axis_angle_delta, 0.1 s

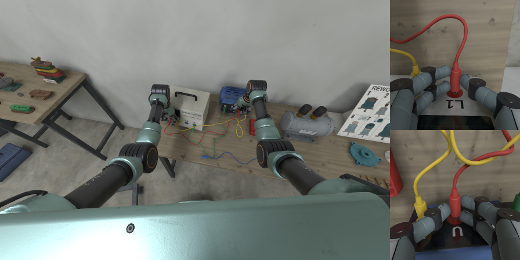R 655 -306 75, 22 2 -98, 23 97 7, 10, tips 0 -14 145, 12 14 147, -12 13 147. L 613 123 60, 2 -1 -100, 35 94 0, 10, tips 0 14 145, 12 -13 146, -12 -13 146. Base. Camera 123 -4 721, 54 -3 -84, -5 -100 0

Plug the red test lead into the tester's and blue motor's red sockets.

right position: -0.4 0.0 -0.1; rotation: 0.07 0.91 0.42 1.2; gripper: 1.5; thumb: 0.0 -0.3 0.0; index: 0.0 0.3 0.0; middle: 0.0 0.3 0.0
left position: -0.2 0.1 0.0; rotation: 0.07 0.18 -0.98 0.5; gripper: 1.4; thumb: 0.0 0.1 0.0; index: 0.0 -0.3 0.0; middle: 0.0 -0.3 0.0
base: 0.0 0.0 0.0
